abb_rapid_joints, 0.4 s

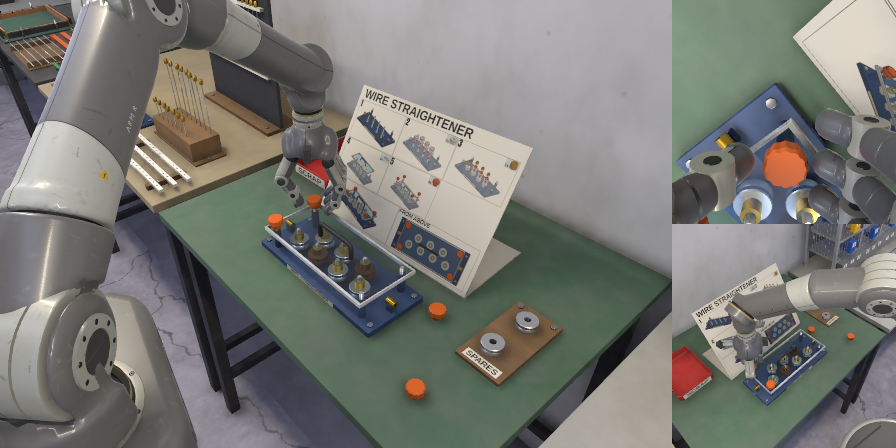R joints -56 52 -23 77 5 65 41, 554 441 93, 0 0 -100, 86 -51 -1, 41, tips 0 -33 176, 30 30 178, 0 31 178, -30 30 178. Torso joints 769. Base. Camera 161 -420 725, 37 71 -60, 88 -48 -4
MoveAbsJ [-55.8,52.3,-23.1,76.6,4.8,65.1,41.1], vmax, fine, tool0;
g_MoveTo 40.8;
Set_thumb [0.0,-33.3,175.8];
Set_index [30.3,29.9,177.7];
Set_middle [0.0,30.9,178.1];
Set_ring [-30.3,30.4,178.1];
Set_torso [768.7];
Set_base [0.0,0.0,0.0];

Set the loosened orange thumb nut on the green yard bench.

MoveAbsJ [-63.0,55.4,-35.5,76.7,15.2,68.5,85.4], vmax, fine, tool0;
g_MoveTo 40.6;
Set_thumb [0.0,-32.9,175.7];
Set_index [30.3,30.2,177.8];
Set_middle [0.0,30.6,178.1];
Set_ring [-30.3,30.7,178.1];
